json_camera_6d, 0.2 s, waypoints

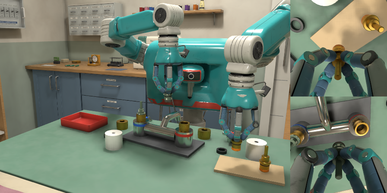R 69 -22 803, 1 98 18, 2 18 -98, 11, tips 0 -12 123, 12 0 123, 0 13 123, -13 0 123. L 233 98 672, 0 98 22, 95 7 -32, 12, tips 0 13 123, 14 0 123, 0 -12 123, -12 0 123. Base. Camera 338, 0 -97 -23
{"right": {"position": [0.069, -0.022, 0.803], "rotation": [1.000, -0.015, 0.022, 0.025, 0.185, -0.983], "gripper": 0.011, "thumb": [0.000, -0.012, 0.123], "index": [0.012, 0.000, 0.123], "middle": [0.000, 0.013, 0.123], "ring": [-0.013, 0.000, 0.123]}, "left": {"position": [0.233, 0.098, 0.672], "rotation": [0.323, -0.211, 0.923, 0.946, 0.068, -0.316], "gripper": 0.012, "thumb": [0.000, 0.013, 0.123], "index": [0.014, 0.000, 0.123], "middle": [0.000, -0.012, 0.123], "ring": [-0.012, 0.000, 0.123]}, "base": [0.000, 0.000, 0.000]}

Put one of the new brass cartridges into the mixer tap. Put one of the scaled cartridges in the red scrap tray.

{"right": {"position": [0.028, -0.022, 0.832], "rotation": [1.000, -0.003, 0.007, 0.007, 0.194, -0.981], "gripper": 0.000, "thumb": [0.000, 0.011, 0.108], "index": [-0.017, 0.000, 0.100], "middle": [0.000, -0.016, 0.101], "ring": [0.018, 0.000, 0.100]}, "left": {"position": [0.228, 0.057, 0.668], "rotation": [0.323, -0.212, 0.922, 0.946, 0.067, -0.316], "gripper": 0.000, "thumb": [0.000, -0.005, 0.112], "index": [-0.013, 0.000, 0.105], "middle": [0.000, 0.015, 0.104], "ring": [0.016, 0.000, 0.104]}, "base": [0.000, 0.000, 0.000]}
